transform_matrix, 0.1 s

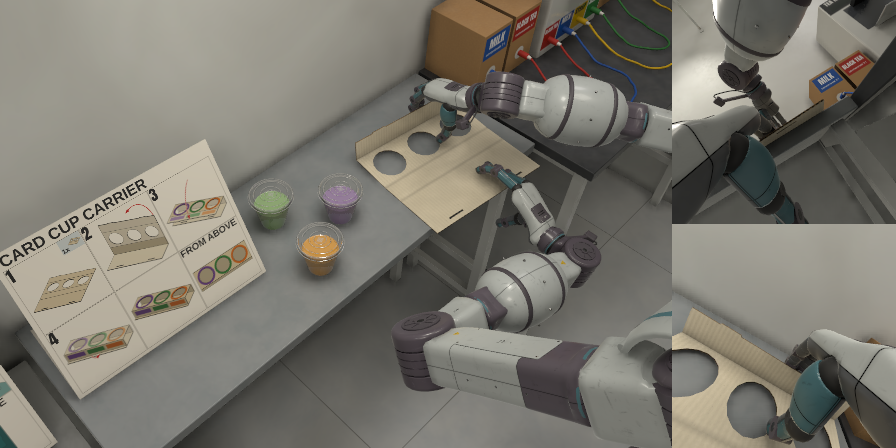R 922 -102 888, 27 2 -96, 96 4 27, 69, tips 21 13 153, 29 102 155, 6 103 155. L 707 -134 801, 85 5 -52, -52 -2 -85, 119, tips 22 14 152, 30 -132 153, 6 -133 154. Base. Camera 27 806 1982, 53 -38 -76, -58 -82 0
right matrix: -0.043 0.962 0.271 0.922 0.999 0.039 0.021 -0.102 0.010 0.272 -0.962 0.888; gripper: 0.069; thumb: 0.021 0.013 0.153; index: 0.029 0.102 0.155; middle: 0.006 0.103 0.155
left matrix: 0.051 -0.523 0.851 0.707 -0.999 -0.021 0.047 -0.134 -0.007 -0.852 -0.524 0.801; gripper: 0.119; thumb: 0.022 0.014 0.152; index: 0.030 -0.132 0.153; middle: 0.006 -0.133 0.154
base: 0.000 0.000 0.000

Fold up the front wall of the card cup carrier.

right matrix: -0.044 0.960 0.276 0.943 0.999 0.040 0.020 -0.079 0.008 0.276 -0.961 0.883; gripper: 0.064; thumb: 0.022 0.013 0.153; index: 0.029 0.096 0.155; middle: 0.006 0.099 0.154
left matrix: 0.044 -0.572 0.819 0.706 -0.999 -0.010 0.046 -0.134 -0.018 -0.820 -0.571 0.783; gripper: 0.110; index: 0.030 -0.106 0.159; middle: 0.007 -0.107 0.156
